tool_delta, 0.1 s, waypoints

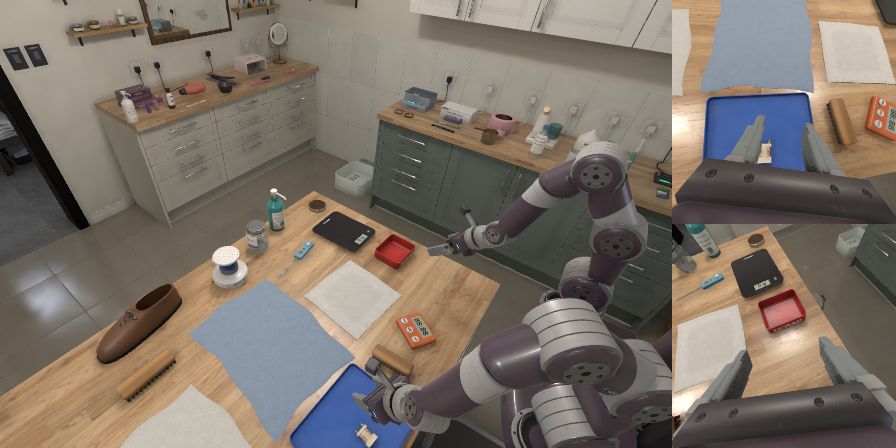R 370 768 815, -41 73 54, 79 0 61, 94. L 101 812 362, -35 80 49, 81 -1 59, 52. Base. Camera 960, 2 65 76, 100 -3 0

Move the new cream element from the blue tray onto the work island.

R500501500500500499500 L493498505500501499500
